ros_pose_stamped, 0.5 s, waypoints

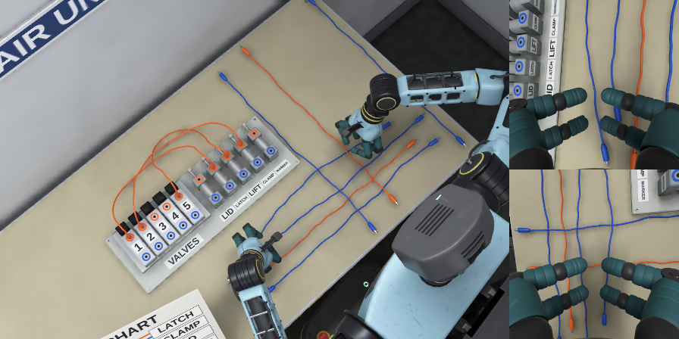R 376 -237 127, 3 35 -94, 98 -20 -5, 13, tips 19 -14 109, 19 15 109, -19 14 109, -19 -14 109. L 407 108 78, 25 -46 -85, -94 7 -32, 13, tips 19 14 109, 19 -15 109, -19 -14 109, -19 14 109. Base. Camera 126 345 1703, 24 -22 -94, -76 -65 -4
right_pose: {position: {x: 0.3760, y: -0.2365, z: 0.1267}, orientation: {x: -0.766, y: -0.617, z: -0.122, w: 0.130}}
right_gripper: {position: 0.0131}
right_thumb: {thumb_x: 0.0186, thumb_y: -0.0143, thumb_z: 0.1093}
right_index: {index_x: 0.0186, index_y: 0.0150, index_z: 0.1090}
right_middle: {middle_x: -0.0186, middle_y: 0.0142, middle_z: 0.1094}
right_ring: {ring_x: -0.0186, ring_y: -0.0140, ring_z: 0.1094}
left_pose: {position: {x: 0.4070, y: 0.1077, z: 0.0777}, orientation: {x: 0.628, y: -0.730, z: 0.266, w: 0.055}}
left_gripper: {position: 0.0131}
left_thumb: {thumb_x: 0.0186, thumb_y: 0.0143, thumb_z: 0.1092}
left_index: {index_x: 0.0186, index_y: -0.0150, index_z: 0.1092}
left_middle: {middle_x: -0.0186, middle_y: -0.0141, middle_z: 0.1093}
left_ring: {ring_x: -0.0186, ring_y: 0.0143, ring_z: 0.1092}
base: {forward: 0.0000, left: 0.0000, turn_left: 0.000}

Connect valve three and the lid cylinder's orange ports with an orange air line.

right_pose: {position: {x: 0.3304, y: -0.2797, z: 0.0791}, orientation: {x: -0.788, y: -0.616, z: -0.007, w: 0.008}}
right_gripper: {position: 0.0130}
right_thumb: {thumb_x: 0.0186, thumb_y: -0.0148, thumb_z: 0.1094}
right_index: {index_x: 0.0186, index_y: 0.0151, index_z: 0.1091}
right_middle: {middle_x: -0.0186, middle_y: 0.0145, middle_z: 0.1096}
right_ring: {ring_x: -0.0186, ring_y: -0.0146, ring_z: 0.1096}
left_pose: {position: {x: 0.3728, y: 0.1113, z: 0.0159}, orientation: {x: 0.611, y: -0.792, z: 0.005, w: 0.007}}
left_gripper: {position: 0.0130}
left_thumb: {thumb_x: 0.0186, thumb_y: 0.0150, thumb_z: 0.1090}
left_index: {index_x: 0.0186, index_y: -0.0150, index_z: 0.1093}
left_middle: {middle_x: -0.0186, middle_y: -0.0145, middle_z: 0.1093}
left_ring: {ring_x: -0.0186, ring_y: 0.0148, ring_z: 0.1093}
base: {forward: 0.0001, left: 0.0001, turn_left: 0.000}
